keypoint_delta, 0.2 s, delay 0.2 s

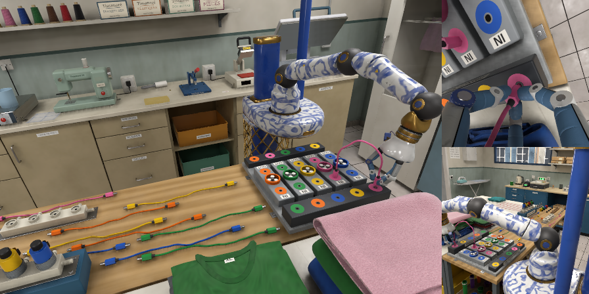R 464 521 672, -31 95 -1, 72 23 -65, 9, tips 0 -14 143, 9 6 143, -11 6 143. Base. Camera 612, -3 48 88, 100 7 0

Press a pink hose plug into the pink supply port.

R499505499488495513514503489t499527481i468484471m533476465 B500500500
